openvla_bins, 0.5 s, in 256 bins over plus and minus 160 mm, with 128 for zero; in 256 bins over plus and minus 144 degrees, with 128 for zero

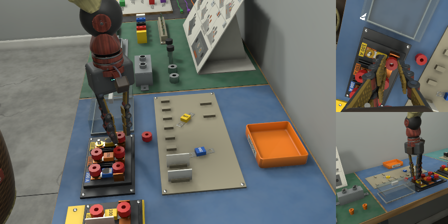R -116 42 859, 5 82 57, 88 -30 36, 23. Camera 583, -4 -82 -57

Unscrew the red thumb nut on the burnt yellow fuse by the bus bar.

127 128 128 126 100 108 75
